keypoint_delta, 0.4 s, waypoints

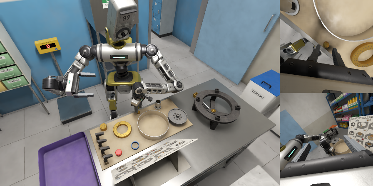R -250 544 600, 99 10 9, 6 28 -96, 110. L -16 883 713, -1 100 0, -53 0 -85, 40. Base. Camera 946, 0 71 70, 100 1 0

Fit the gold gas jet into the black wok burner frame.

R500500500 L501536502501501499501501500 B500500500
